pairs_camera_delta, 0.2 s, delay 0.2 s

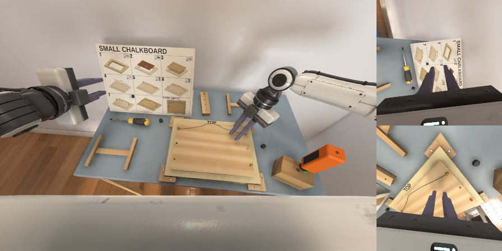R 194 37 578, -29 66 69, 54 71 -45, 21. L -295 -129 464, 0 -43 90, 1 -90 -43, 30. Base. Head 0 57. Camera 570, 0 -55 -84

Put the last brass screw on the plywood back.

R: position x=-37 y=-77 z=+49 rotation rx=+0.1 ry=+13.8 rz=+28.0 | L: position x=+0 y=+0 z=+0 rotation rx=+0.0 ry=+0.0 rz=+0.0 | base forward=+0 left=+0 turn_left=+0.0
